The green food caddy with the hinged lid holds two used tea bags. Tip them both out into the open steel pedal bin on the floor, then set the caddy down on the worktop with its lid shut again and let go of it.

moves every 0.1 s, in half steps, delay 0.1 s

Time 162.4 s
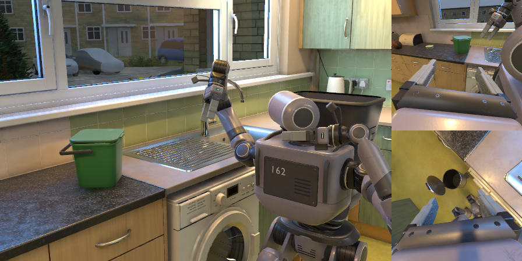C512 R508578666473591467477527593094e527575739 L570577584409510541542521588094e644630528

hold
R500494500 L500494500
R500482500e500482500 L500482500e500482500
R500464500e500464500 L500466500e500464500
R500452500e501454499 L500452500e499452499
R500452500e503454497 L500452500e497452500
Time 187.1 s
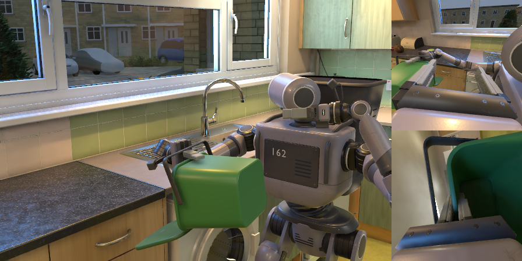C512 R499583539553501415500600501014e491619645 L570559583409510541542521588094e645612528

R452476519517506531500
R450478526518506530500
R447480532518508530500
R447482537518508530500
R444484543521508530500
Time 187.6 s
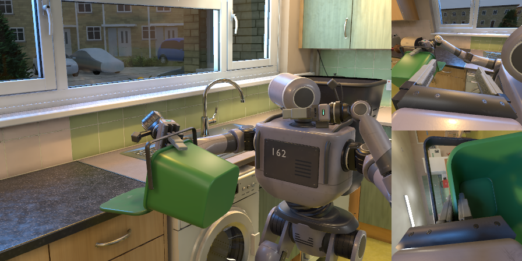C512 R487578545544528415474595518014e487604647 L570559583409510541542521588094e645612528

R441484549521508530500
R440486556521508530500
R441490560522508529500
R438492566522510529500
R440492570522510529500
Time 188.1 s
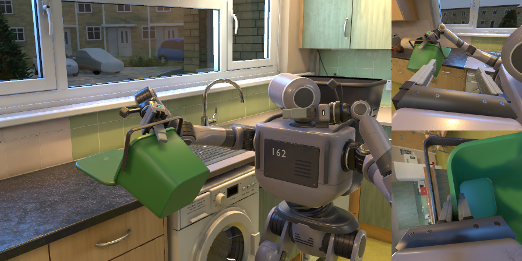C512 R471575560526555421452579539014e485589653 L570559583409510541542521588094e645612528

R439496575522510529500
R439500578525508529500
R438504583525508529500
R439506584525508529500
R438510588526508527500
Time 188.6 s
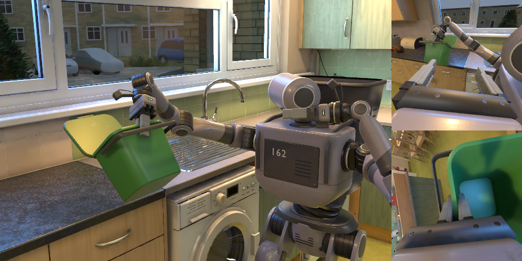C512 R454575582503575434439553558014e484581662 L570559583409510541542521588094e645612528

R441514591526506527500
R442520592526506527500
R442524592528504529500
R445530593529502527500
R448534593528500526500
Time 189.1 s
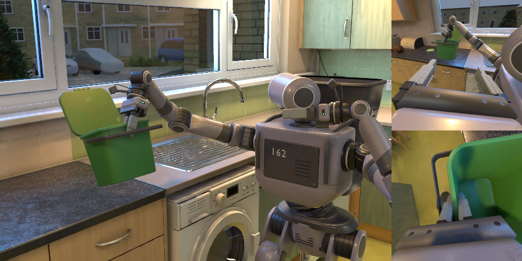C512 R438581606480587455432521571014e481580674 L570559584409510541542521588094e645612528

R452542594525498523500
R456546593521498522500
R460550591520498520500
R465552593520496517500
R470552593518496516500
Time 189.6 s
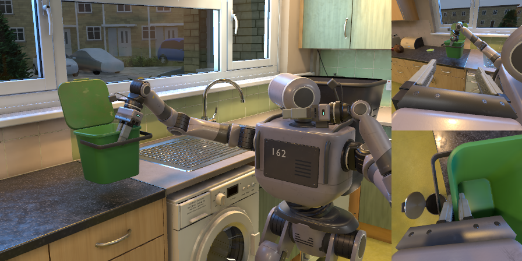C512 R426594631464589471429494571014e479587692 L570559584409510541542521588094e645612528

R475548586515496516500
R486530555511498511500
hold
hold
hold
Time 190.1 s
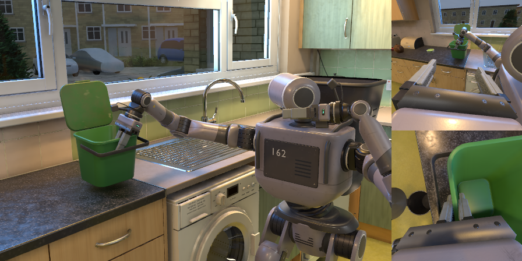C512 R422603645457588478429482568014e481594707 L570559583409510541542521588094e645612528

R501496501503500503500
R500496500504500504500
R501504499503500503500
R503518497499498499500
R504526499496498496500
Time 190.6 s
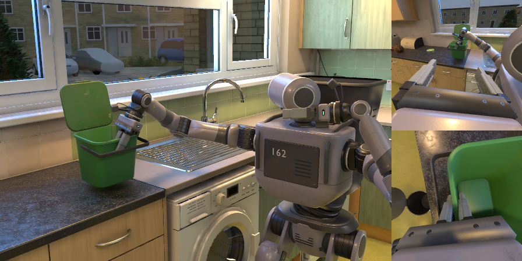C512 R422604645457588478429482568014e481594707 L570559583409510541542521588094e645612528

R504526499494500494500
R503522500496500496500
R503518500
R501512501500500500518
R500510500
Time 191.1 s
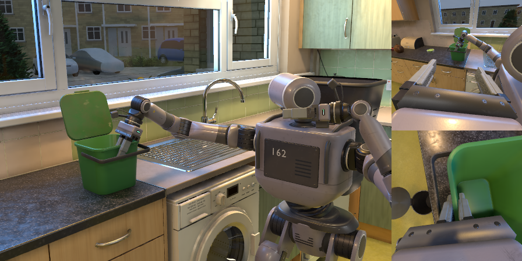C512 R422609645460588473428488568014e482596710 L570559584409510541542521588094e645612528

hold
hold
hold
hold
R508480506
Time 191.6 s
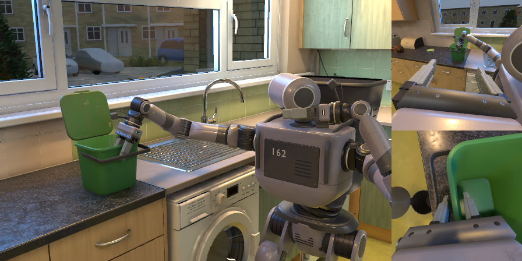C512 R422611645461588473427489568032e482597710 L570559584409510541542521588094e645612528

R522444517
R532418530
R531416540499502501500
R516428554494504503504
R502438571490506504500
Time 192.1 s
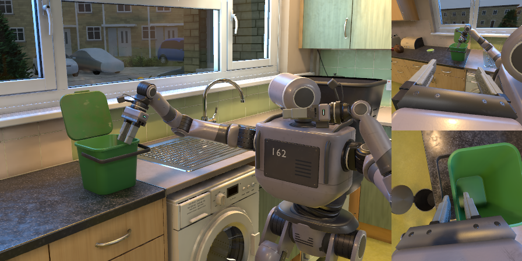C512 R428594652460588473428489569032e483593711 L570559583409510541542521588094e645612528

R493444582487506507508
R490448588486508508500
R489450589486508505512
R489448589486508505500
R489448586486508508504
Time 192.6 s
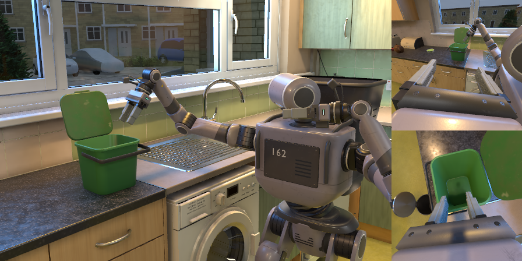C512 R427580674454581465433494574044e487593720 L570559584409510541542521588094e645612528

R489448586486508508500
R485452587487508507503
R478456583484510507500
R463466577483510508505
R445478570480512511500
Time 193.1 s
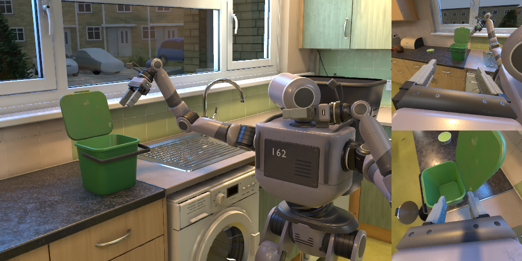C512 R423567697446572457439501579056e489590722 L570559584409510541542521588094e645612528

R430490563477512511505
R418498560476514512500
R431502544481512510500
R464500521491506506500
hold
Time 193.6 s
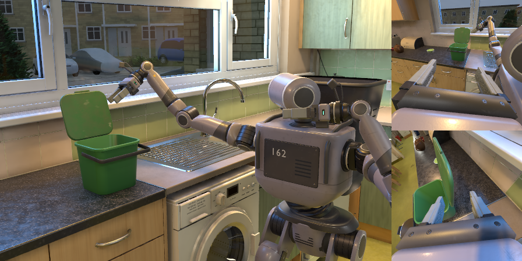C512 R406566712436559450446512583061e488585720 L570559584409510541542521588094e645612528

hold
hold
hold
hold
R497502500
hold
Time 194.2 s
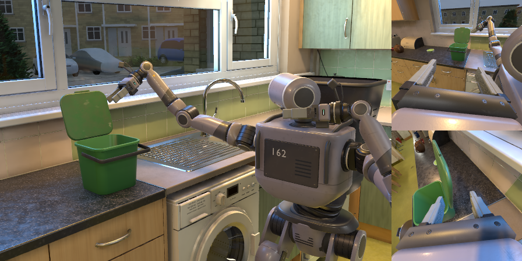C512 R405566712435558451446511584061e488585720 L570559584409510541542521588094e645612528

hold
R500500500
hold
R496502496
R483512474499500499500
R472520449
R480520439501498499500
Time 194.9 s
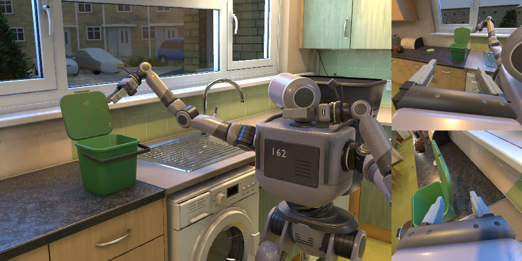C512 R404567710435558450446512584061e488585719 L570559584409510541542521588094e645612528

R498512441506498500500
R528500445511496503500
R549494447515492504500
R557496447518490507500
R560500444520490512500
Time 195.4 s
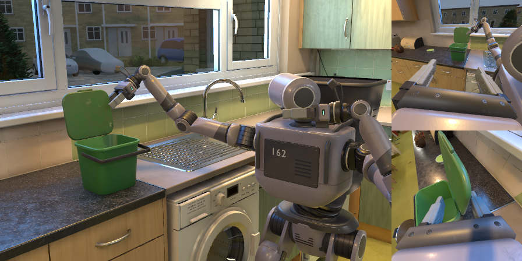C512 R406569694436561453444504583061e487591720 L570559584409510541542521588094e645612528

R562506443520490514500
R563510444518488516500
R560516444517486517500
R557522447517486517500
R556526449517488514500
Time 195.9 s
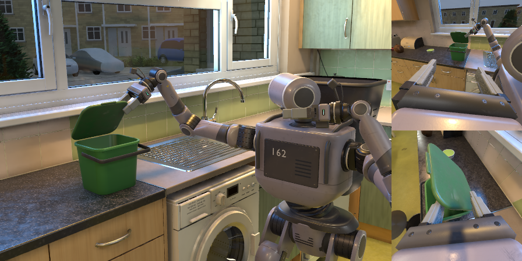C512 R423572678431559458437480575061e493598730 L570559584409510541542521588094e645612528

R553530451514488512500
R547534451508490506500
R542536454501492499500
R533538457497492491500
R526540461493492487500
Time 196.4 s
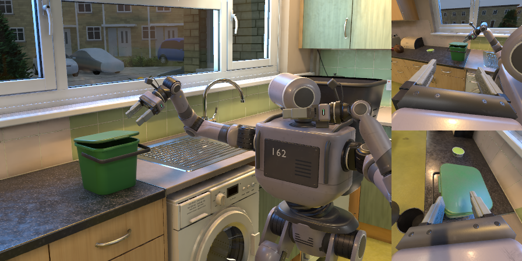C512 R435579666431558458433469568061e496599734 L570559584409510541542521588094e645612528

R512540466486494483500
R499540473483498480500
R496534484487500487500
R499528493494498494500
R501524499
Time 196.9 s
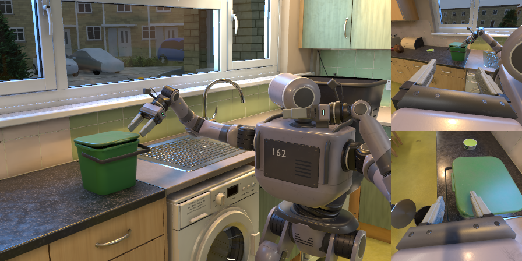C512 R438590658440562449428486568061e499600737 L570559584409510541542521588094e645612528

R500524500e507508510
R500520500
hold
hold
hold
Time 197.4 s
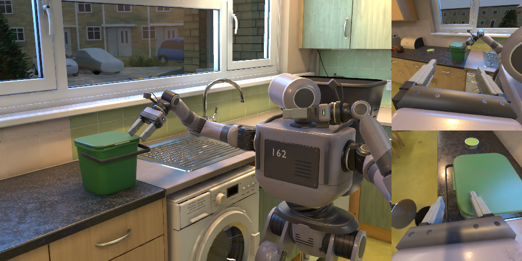C512 R438593658440561448427486567062e500601738 L570559584409510541542521588094e644613528

R499518501
R499524501
R499526501
R496526499
hold
hold
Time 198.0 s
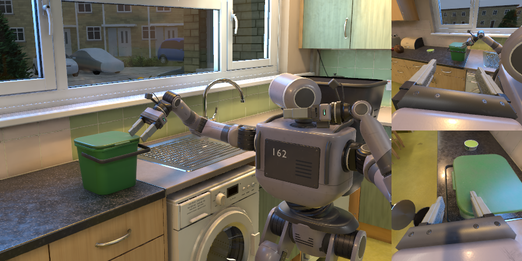C512 R438593658439559448428484567062e501601739 L571559584409510541542521588094e644613528

R515494516
R533460532503502492517
R539426537
R540414536499500499533
R539416535
